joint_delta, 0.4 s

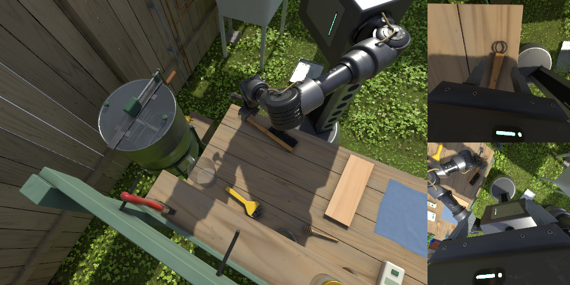R joints 163 -1 -119 59 34 115 -88, 317 11 740, 0 0 -100, 0 -100 0, 110. L joints 94 20 -124 108 -48 -10 -64, 479 125 46, 8 -15 -99, -85 -53 1, 55. Torso joints 824. Camera 645 682 1082, 3 -41 -91, -95 26 -15

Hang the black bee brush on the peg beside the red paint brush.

R499500502497498503499500 L495504508502493489497500 T498
